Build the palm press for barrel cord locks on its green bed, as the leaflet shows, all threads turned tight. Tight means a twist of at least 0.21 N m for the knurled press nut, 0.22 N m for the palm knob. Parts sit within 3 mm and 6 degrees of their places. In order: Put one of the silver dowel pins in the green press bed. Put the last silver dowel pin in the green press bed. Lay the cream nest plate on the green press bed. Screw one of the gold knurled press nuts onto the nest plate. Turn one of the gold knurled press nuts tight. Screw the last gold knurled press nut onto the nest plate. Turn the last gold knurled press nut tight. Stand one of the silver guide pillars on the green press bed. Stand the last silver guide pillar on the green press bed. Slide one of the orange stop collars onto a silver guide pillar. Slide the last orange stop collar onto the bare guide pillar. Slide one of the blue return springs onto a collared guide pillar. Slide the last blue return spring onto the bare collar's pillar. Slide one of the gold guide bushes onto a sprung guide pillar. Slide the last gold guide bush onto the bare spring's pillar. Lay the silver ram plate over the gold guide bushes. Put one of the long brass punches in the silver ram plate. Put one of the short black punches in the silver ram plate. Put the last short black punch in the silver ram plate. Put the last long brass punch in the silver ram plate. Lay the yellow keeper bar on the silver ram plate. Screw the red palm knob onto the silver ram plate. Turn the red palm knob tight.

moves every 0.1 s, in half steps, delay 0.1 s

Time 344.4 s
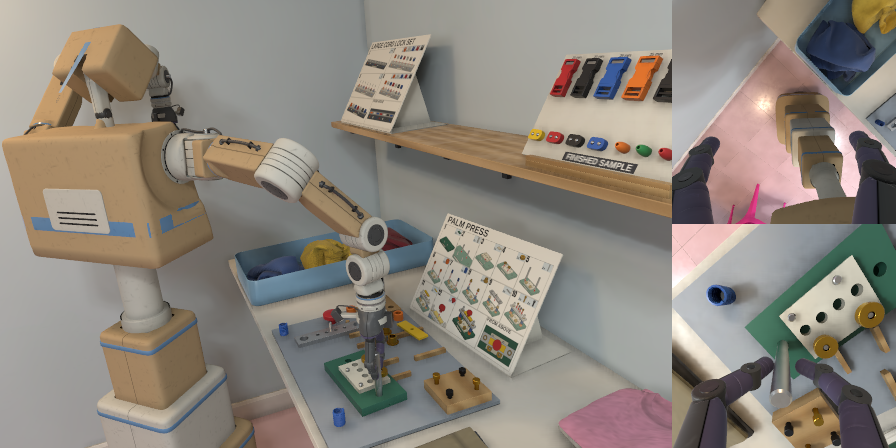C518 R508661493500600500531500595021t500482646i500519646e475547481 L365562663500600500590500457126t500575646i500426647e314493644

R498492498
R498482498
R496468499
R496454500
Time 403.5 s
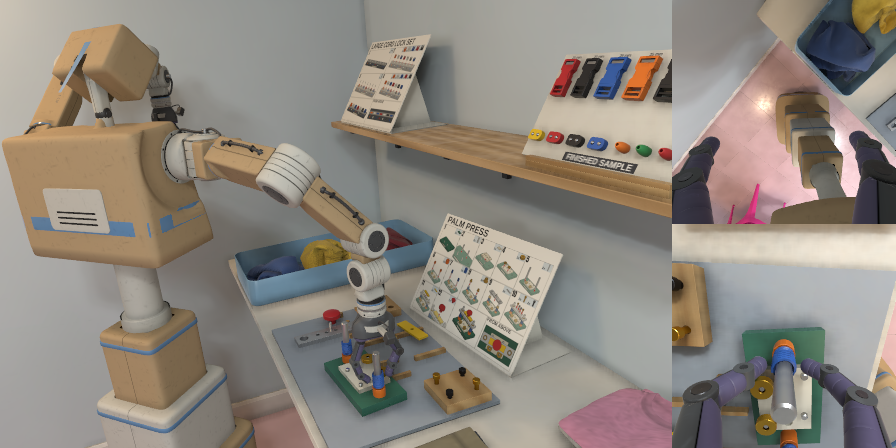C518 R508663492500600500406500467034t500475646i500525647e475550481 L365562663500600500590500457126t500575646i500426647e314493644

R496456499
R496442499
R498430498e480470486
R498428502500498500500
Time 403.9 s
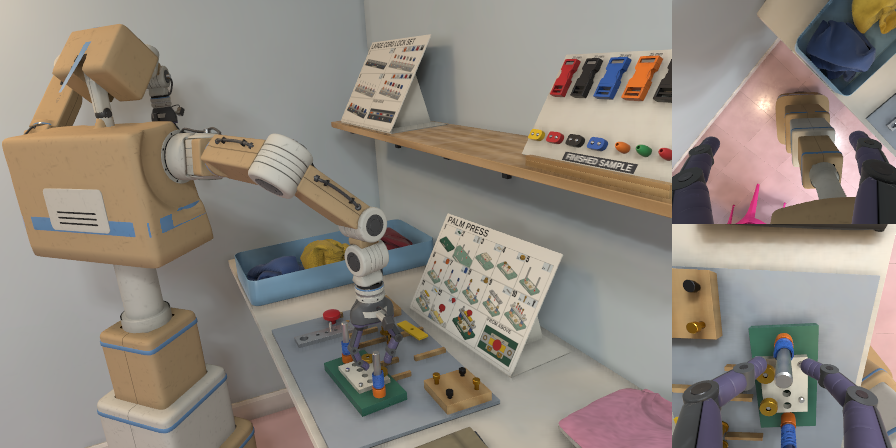C518 R508654492500600500406500467034t500474646i500525647e472544479 L365562663500600500590500457126t500575646i500426647e314493644

R496434513500488500500
R493444527500476500500
R489454556500470502500
R484462581500468502500
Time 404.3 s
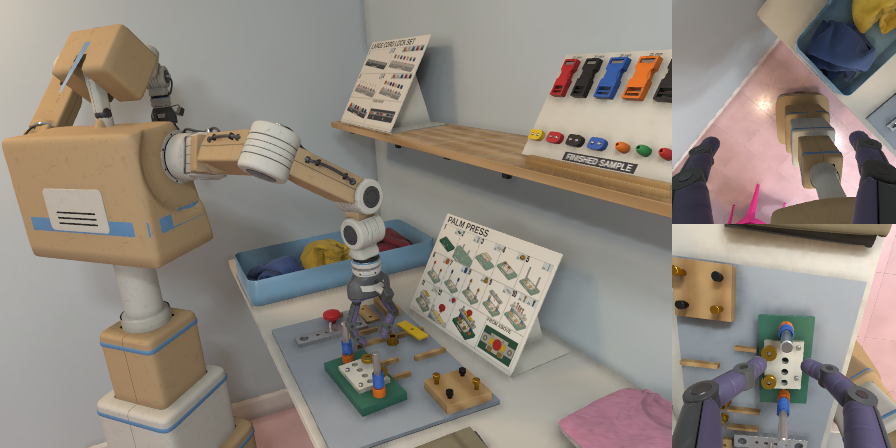C518 R507641496501600500410501457034t500474646i500525647e469538477 L365562663500600500590500457126t500575646i500426647e314493644

R482470595500468500500e527502521
R482474599500468500500e533508526
R484476601500468500500e540510531
R482478599500468502500
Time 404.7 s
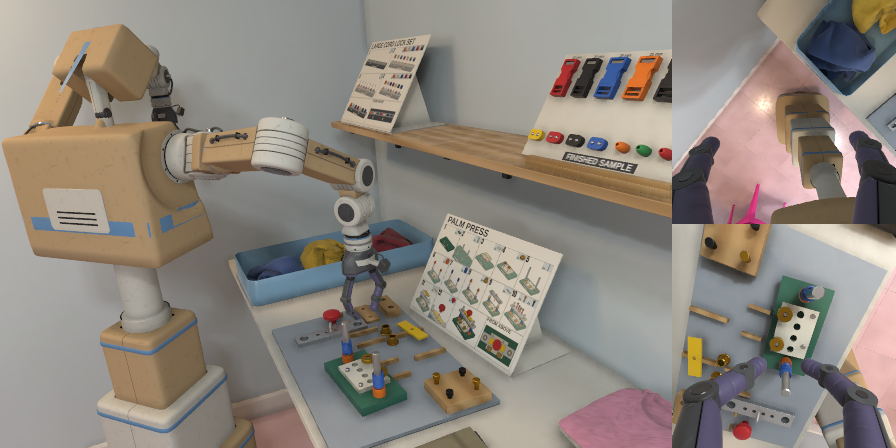C518 R504635516501600500422500437034t500474646i500525647e473536481 L365562663500600500590500457126t500575646i500426647e314493644

R482478597500468502500
R482476597500468500500
R482474599502468500500e550508564
R482476597502468500500e549506568
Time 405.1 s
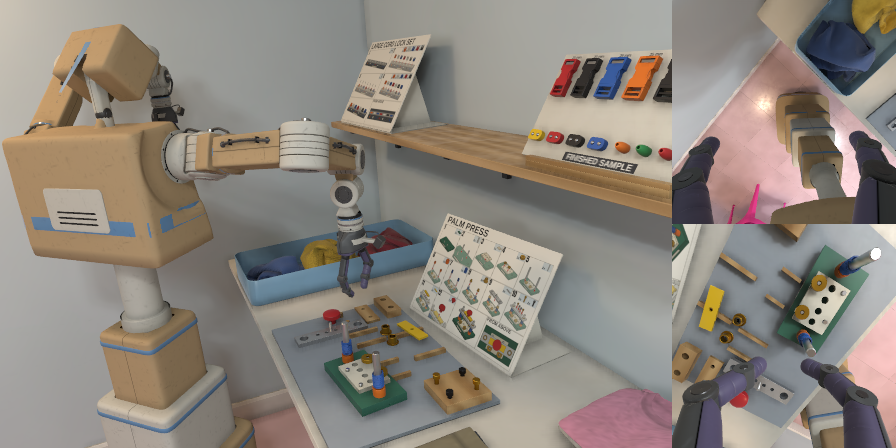C518 R502632534501600499437500423034t500474646i500525647e483539490 L365562663500600500590500457126t500575646i500426647e314493644

R483480589500470502500e545520567
R484482579500470500500e536530564
R489486556500474500500
R492490531500480500500
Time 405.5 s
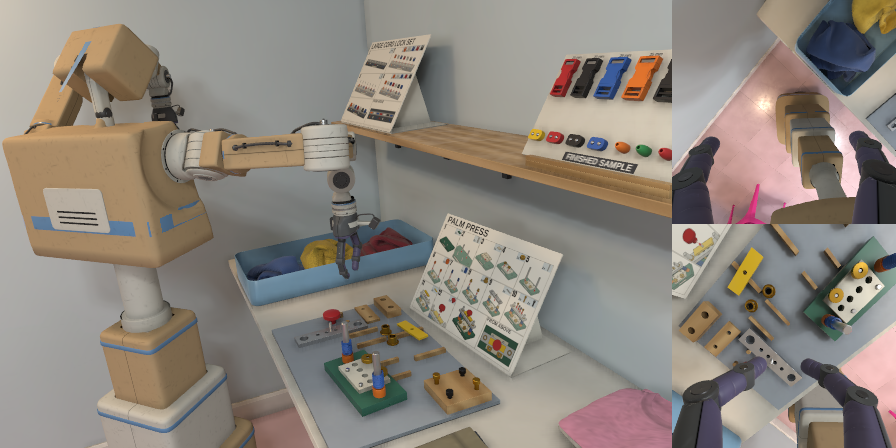C518 R498627555501600500458500409034t500474646i500525647e492542504 L365562663500600500590500457126t500575646i500426647e314493644

R494492519500484500500
R494492517500486500500e506506519
R495494511500492500500e504504514
Re501502506
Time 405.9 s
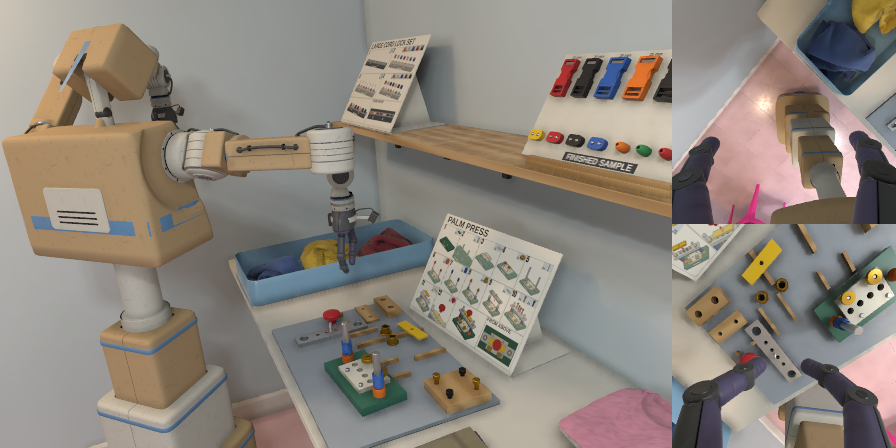C518 R498626559500600500467500405034t500474646i500525647e494545509 L365562663500600500590500457126t500575646i500426647e314493644

hold
hold
R498498498 L496500499
R498508498e500514504 L496510499e504512500
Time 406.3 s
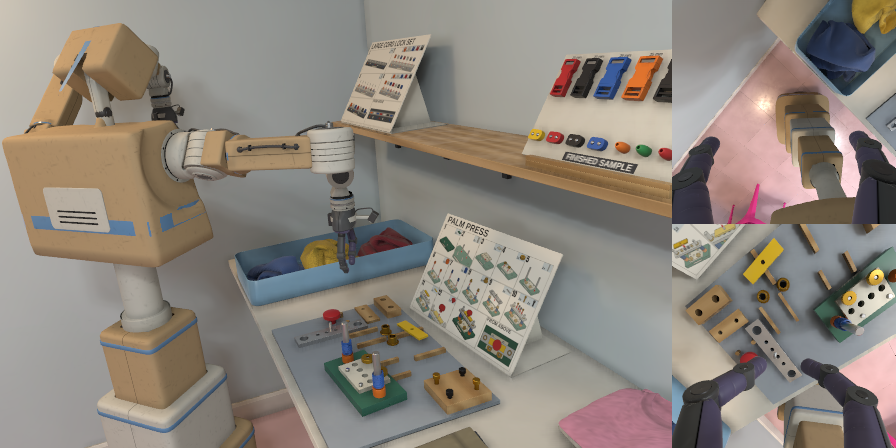C518 R498627559500600500469500405034t500474646i500525647e494545509 L365562663500600500590500457126t500575646i500426647e314493644

R496526499e500530504 L496526499e504528500
R496542499e502544504 L496542499e504542501
R501542506502500498500e502542504 L496550499e503548506
R500544502e502538504 L496548499e503548506
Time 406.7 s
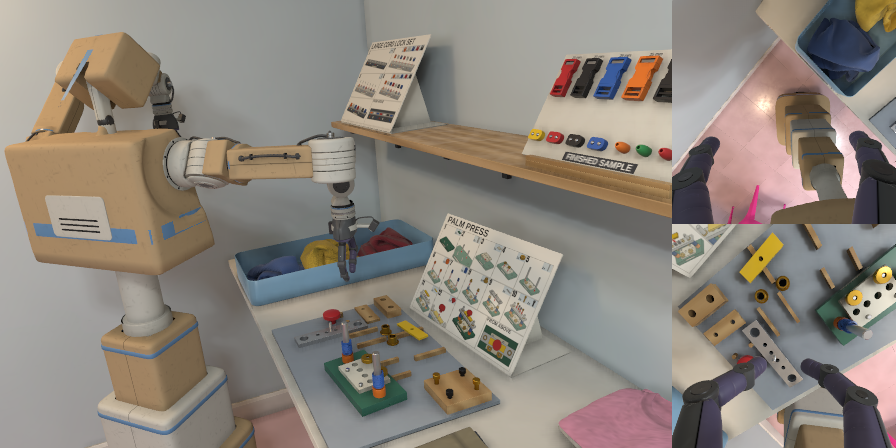C518 R497633559500600500468500405034t500474646i500525647e495550509 L365569663500600500590500457126t500575646i500426647e313498645

R495542495498500500500e500534502 L496540499e504544501
R495530495e500534500 L496530497e507538493
Re500520500
R498500498
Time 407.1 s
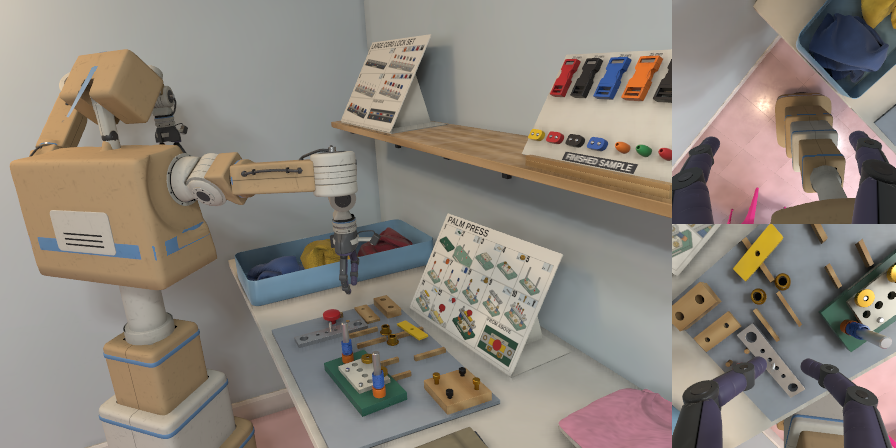C518 R498641559500600499468500405034t500474646i500525647e495557510 L365577663500600500590500457126t500575646i500426647e313507645

hold
hold
L498500500
hold
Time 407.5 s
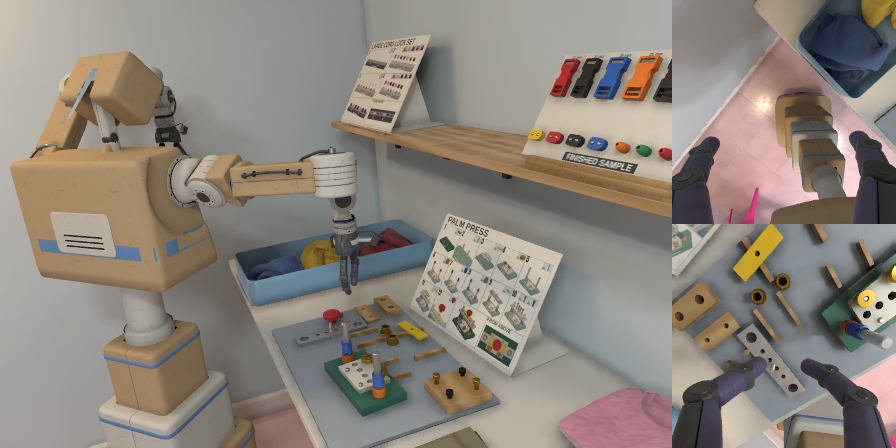C518 R498641559500600499468500405034t500474646i500525647e495557510 L365577663500600500590500457126t500575646i500426647e313507644

B497496499
B492489495
B486480491
B480473487
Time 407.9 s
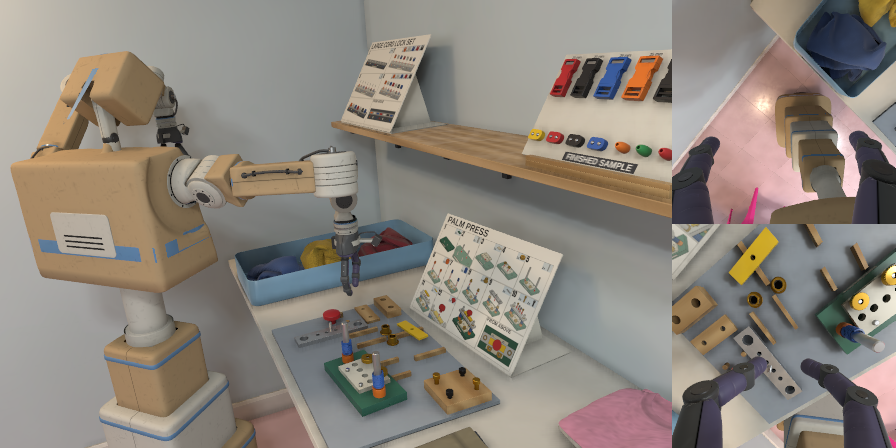C518 R499641555500600499468499405034t500474646i500525647e496557507 L367577661500600499590500457126t500575646i500426647e315507642

B475467484
B472462482
B470459481
B469457480
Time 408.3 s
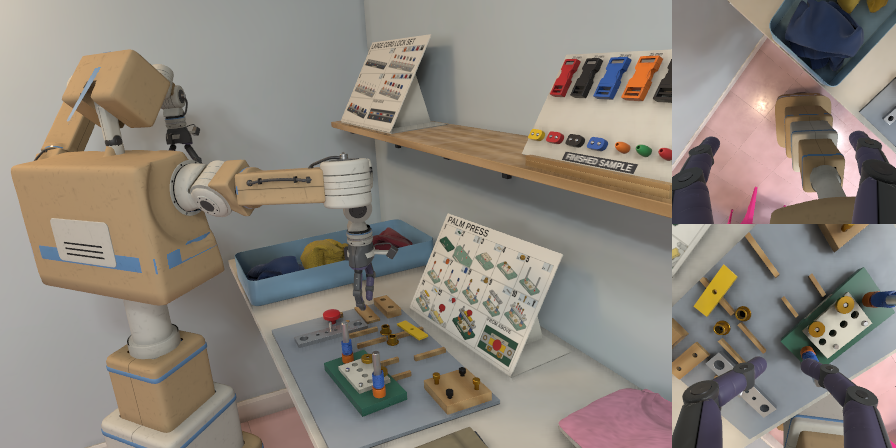C518 R507641533500600499463500407034t500474646i500525647e500557487 L380577644500600500588500452126t500575646i500426647e326507630

B469458480
B471461481
B474465483
B478471486
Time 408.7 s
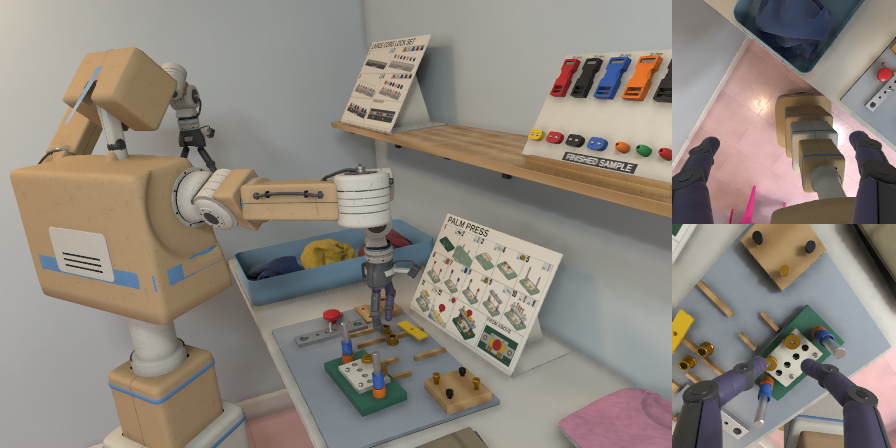C518 R515642505500600499458500409034t500474646i500525647e506557460 L395577624500600500585500448126t500575646i500426647e340507613

B483477490
B489485493
hold
hold
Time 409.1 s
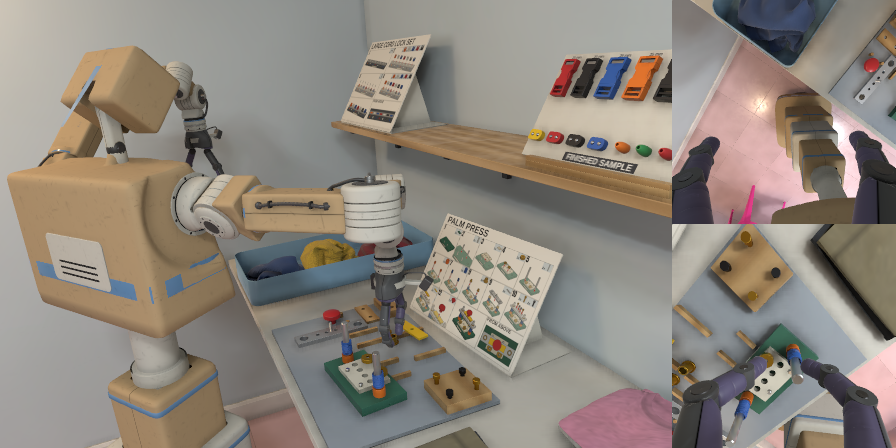C518 R519642492500600500456500410034t500474646i500525647e509558445 L402577614500600500584500445126t500575646i500426647e347508603

hold
R498498498 L498494496
R499500494e500492500 L499486492e507490495
Re502488504 L499476494e506480497
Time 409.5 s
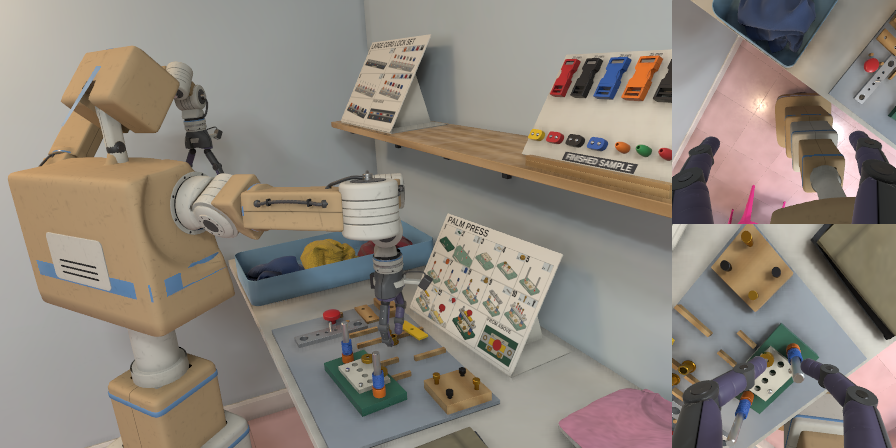C518 R518641493500600499456499410034t500474646i500525647e509558444 L401577615500600500584500445126t500575646i500426647e348507603

Re503486506 L496470499e504472500
Re503486506 L496468500e504468501
Re503484506 L496464500e504466500
Re502484504 L496466499e506468499
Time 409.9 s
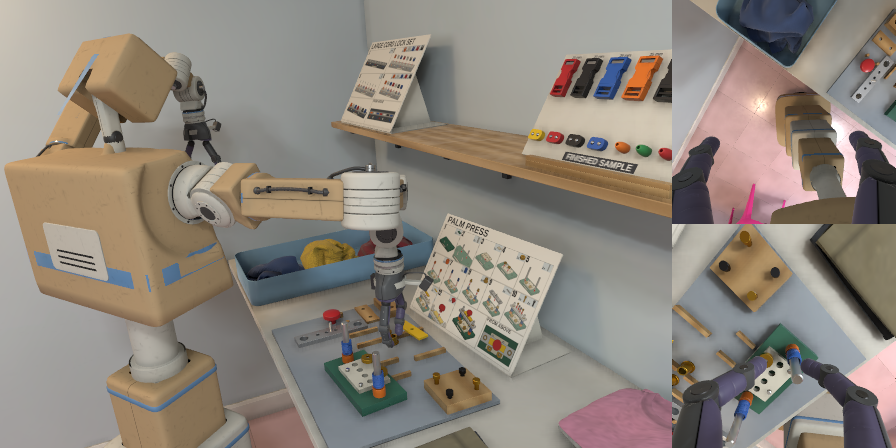C518 R518641493500600499456499410034t500474646i500525647e509554445 L402570614500600500584500445126t500575646i500426647e348502602

Re502488504 L496474497e506476499
R498494498 L496482499e506484499
hold
hold
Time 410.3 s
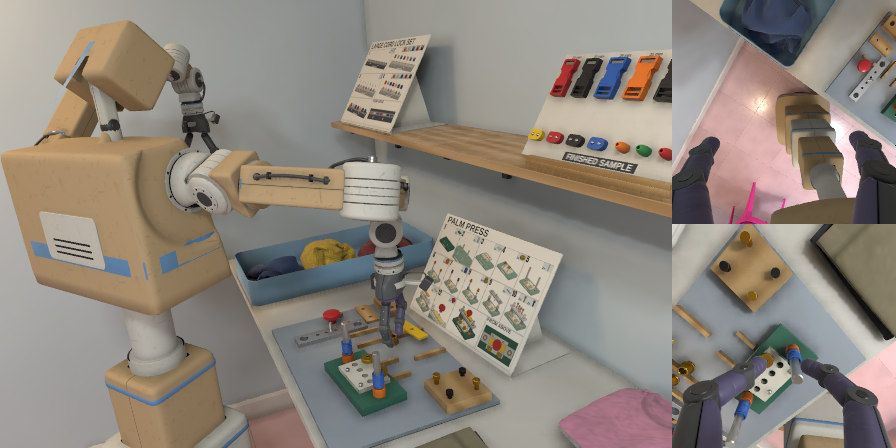C518 R518642493500600499456499410034t500474646i500525647e509551446 L402566614500600500584500445126t500575646i500426647e348496603

hold
hold
R498498514
R496502531
R496508547e515550542
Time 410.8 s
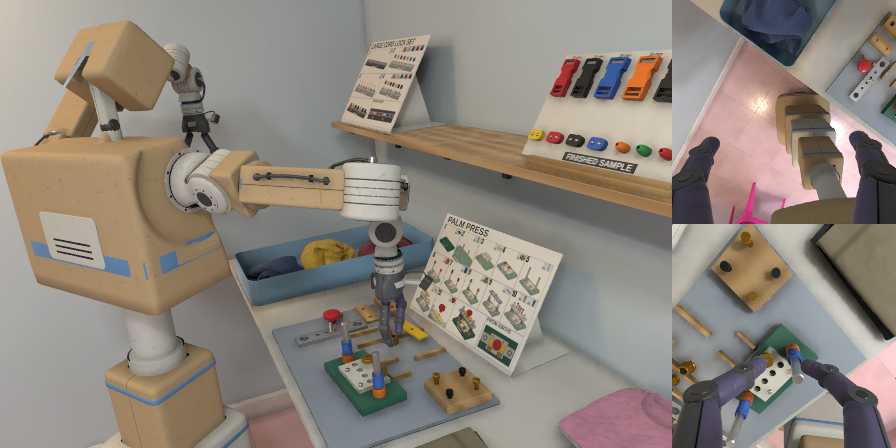C518 R518642494500600500456500410034t500474646i500525647e510552446 L401566614500600500584500445126t500575646i500426647e348496602

R497510557e519538554
R499514571e523528570
R497524585e521534584
R496530597e518532596
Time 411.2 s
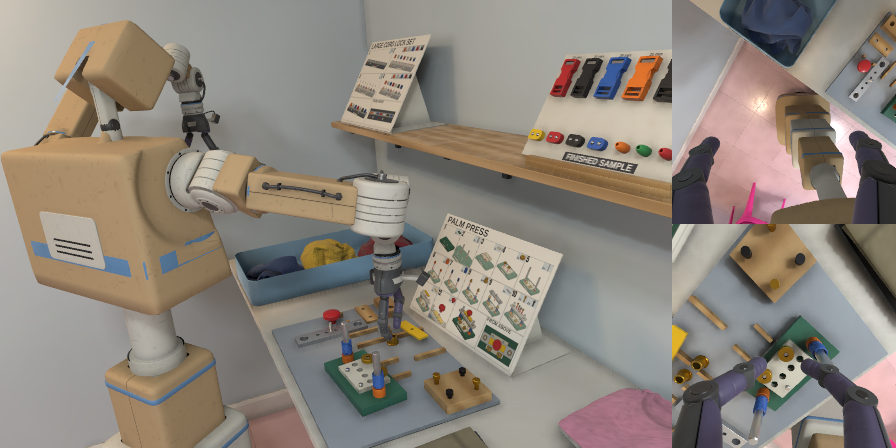C518 R518645506500600499456499410034t500474646i500525647e513561457 L402566614500600500584500445126t500575646i500426647e348496603

R494536599e513526603
R496536597e507514602
R496536599e501504605
R497536601e493498608
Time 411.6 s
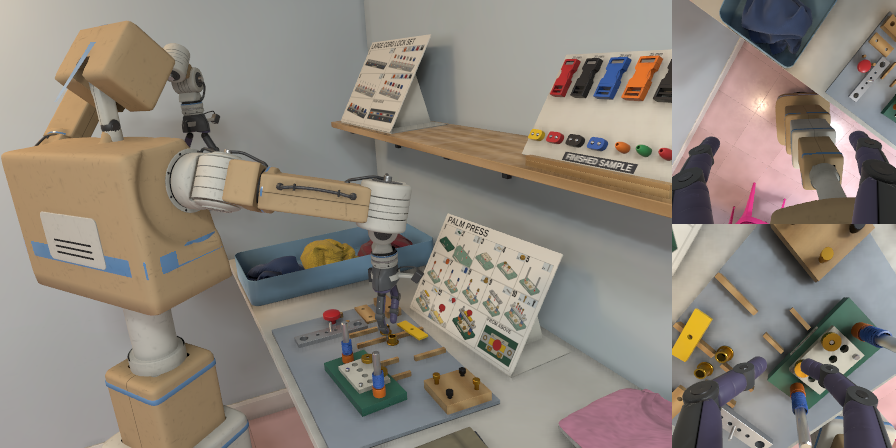C518 R518652526500600499456499410034t500474646i500525647e516566477 L402566614500600500584500445126t500575646i500426647e348496602

R498534597e483506607
R498534599e471514606
R497536601
R495534591
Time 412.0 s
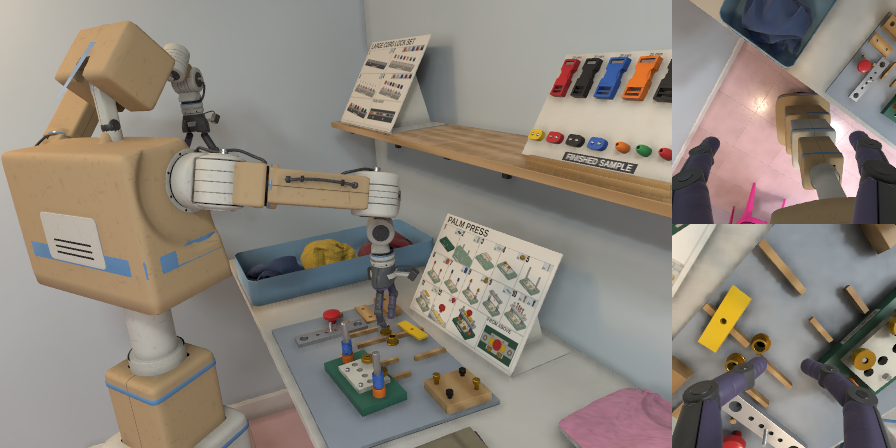C518 R518660547500600499456499410034t500474646i500525647e513567500 L401566614500600500584500445126t500575646i500426647e348496602

R495528575
R495522557
R495518537
R494512519
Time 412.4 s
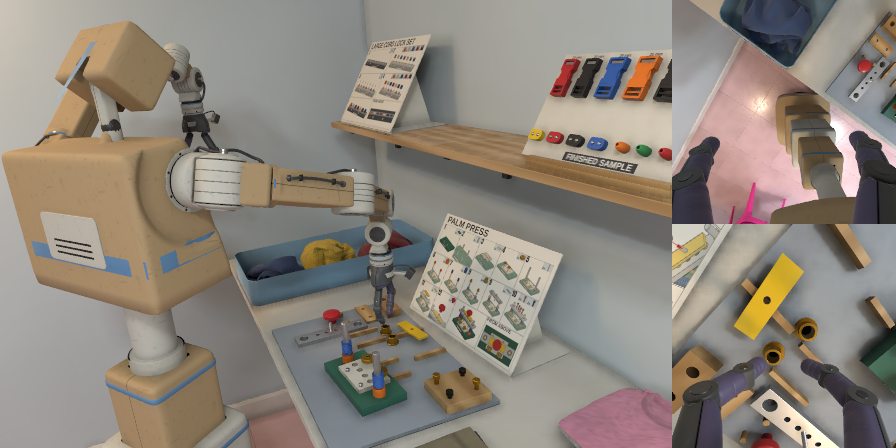C518 R518667564500600499456499410034t500474646i500525647e502571520 L401566614500600500584500445126t500575646i500426647e348496602

R495504505502500500500
hold
hold
hold
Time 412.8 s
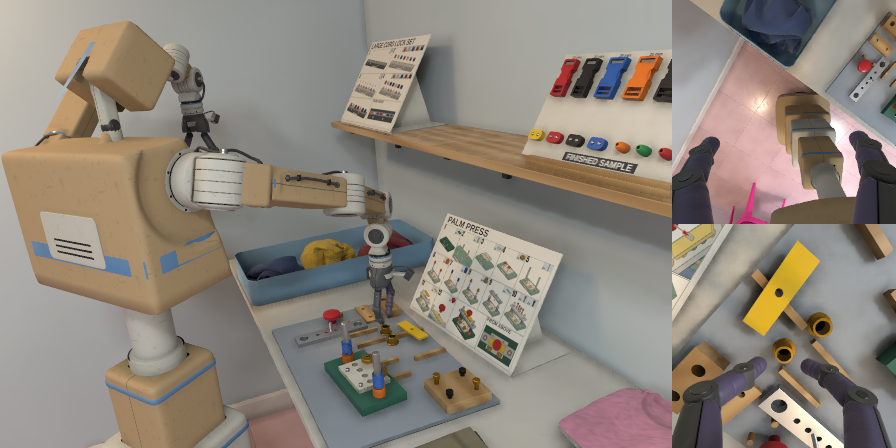C518 R518669566500600499456499410034t500474646i500525647e499572524 L401566614500600500584500445126t500575646i500426647e348496602

hold
R496506499
R494518499
R494530499
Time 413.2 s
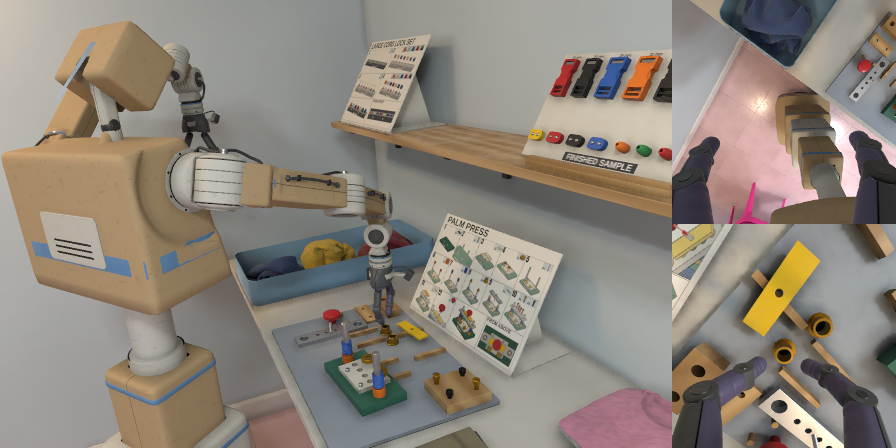C518 R518670566500600500456500410034t500474646i500525647e498573524 L401566614500600500584500445126t500575646i500426647e348496602

R496532499
R496524499
R496510499
hold
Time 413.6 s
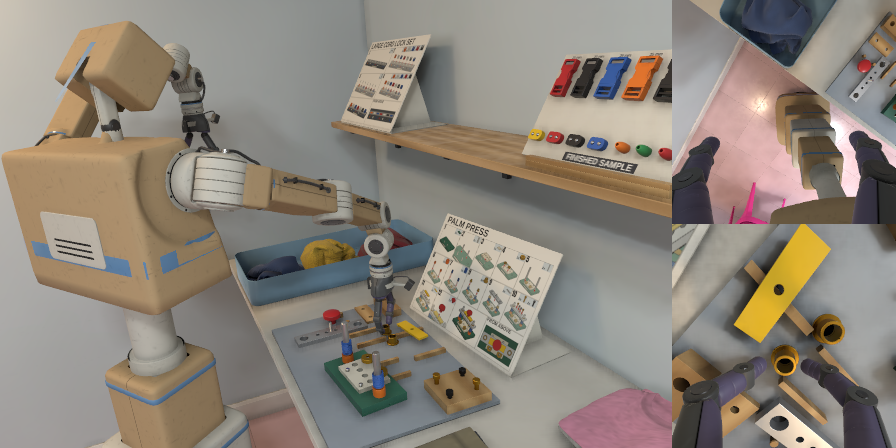C518 R518676567499600499456499410034t500474646i500525647e491578529 L401566614500600500584500445126t500575646i500426647e348496602

hold
R495496495
hold
hold
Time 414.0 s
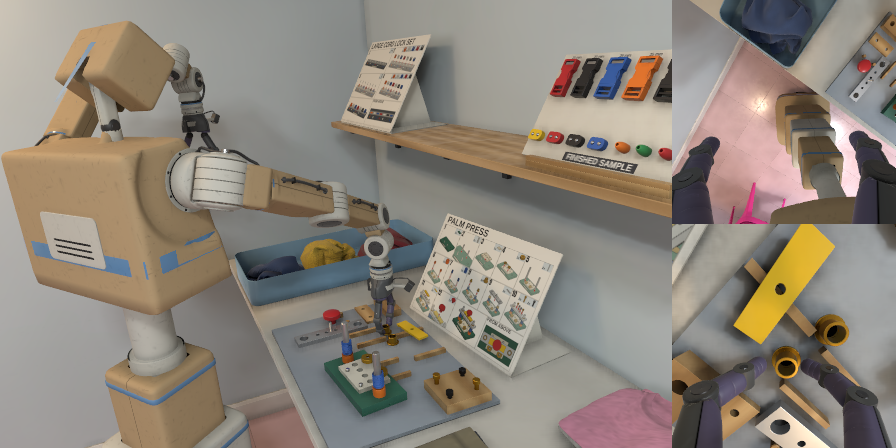C518 R518677567500600500456500410034t500474646i500525647e489579530 L401566614500600500584500445126t500575646i500426647e348496602

R493494493
R493494489
hold
hold
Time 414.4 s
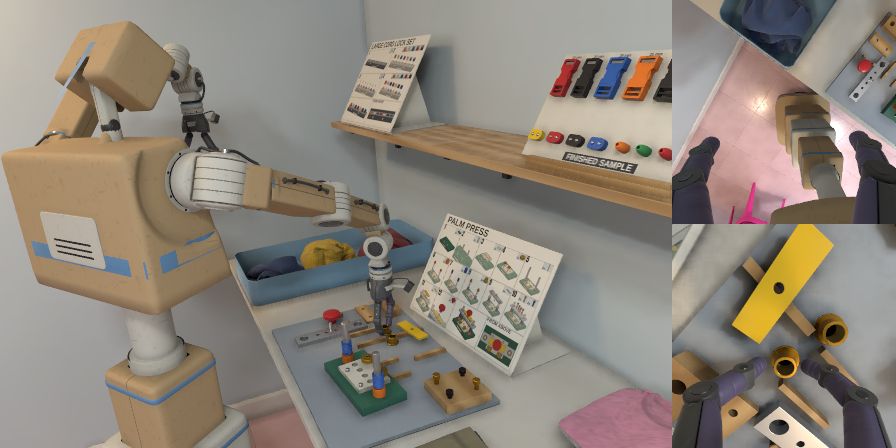C518 R518677567500600500456500410034t500474646i500525647e491578529 L401566614500600500584500445126t500575646i500426647e348496602

hold
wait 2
Rt500505500i500495500
hold
Rt500505500i500495500
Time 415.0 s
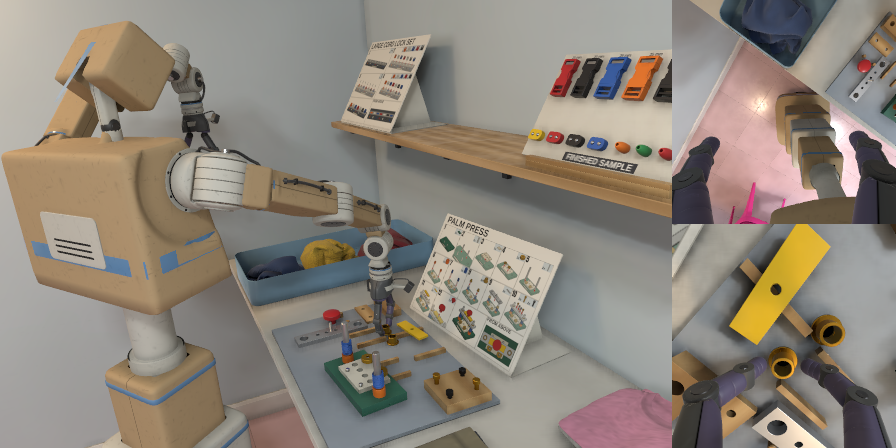C518 R518677566500600500456500410032t500475646i500524647e492578528 L401566614500600500584500445126t500575646i500426647e348496602

Rt500505500i500495500
Rt500505500i500495500
Rt500505500i500495500
Rt500502499i500497499
Rt500505498i500492497
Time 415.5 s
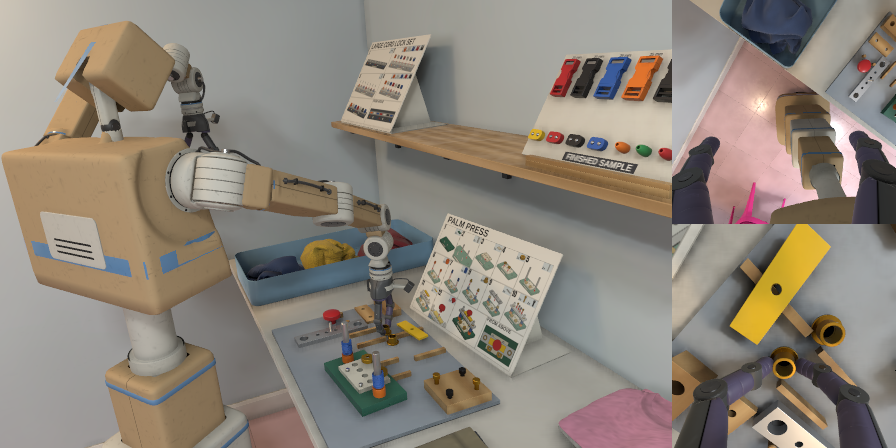C518 R518677566500600500456500410020t500482647i500518647e492578528 L401566614500600500584500445126t500575646i500426647e348496602

Rt500509496i500486494
Rt500510496i500485494
R496492497t500510496
R496480497
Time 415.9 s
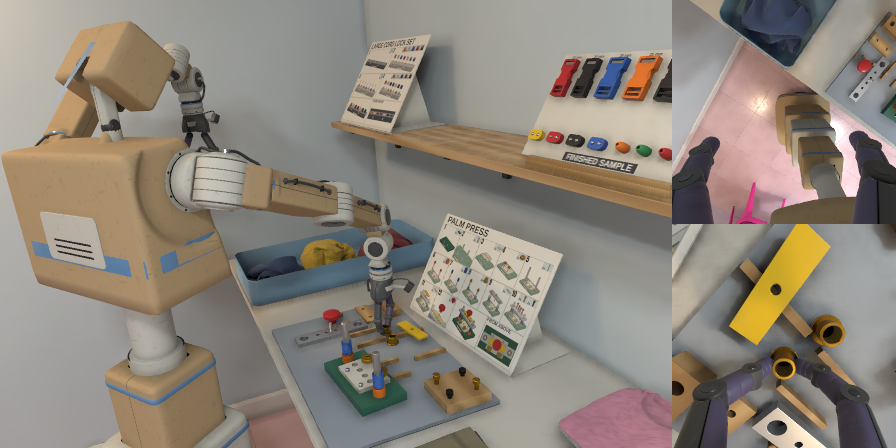C518 R518677566500600500456500410018t500483646i500517646e492578528 L401566614500600500584500445126t500575646i500426647e348496602

R493466495
R490450487
R483438478
R471430459
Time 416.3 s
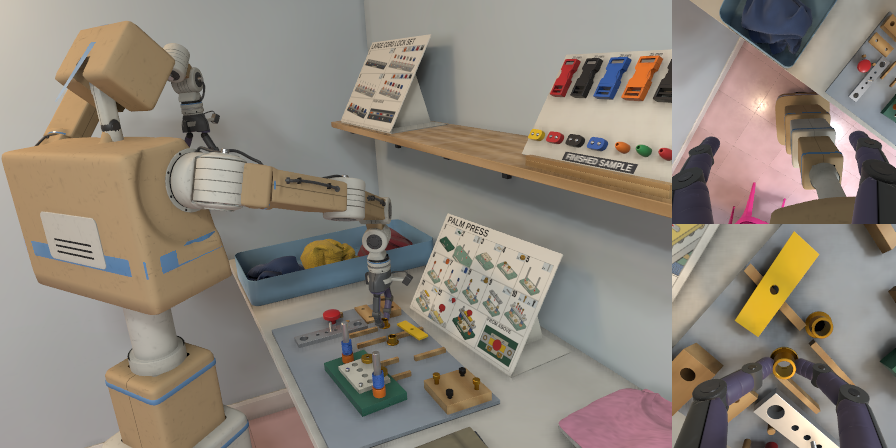C518 R517670565501600500456500410018t500483646i500517646e498575523 L401566614500600500584500445126t500575646i500426647e348496602

R460426440
R453424431e549456423
R451428428500502502500e540442436
R446432426498502502500e531432446
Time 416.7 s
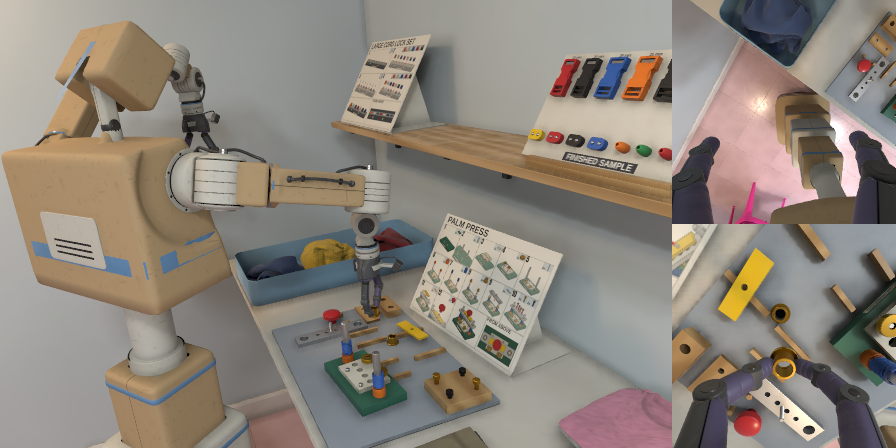C518 R509656554501600501456501410018t500483646i500517646e511567506 L402566614500600500584500445126t500575646i500426647e348496602

R446434426e523436455
R446438424e517432458
R446448424e511440462
R449470428e508458467
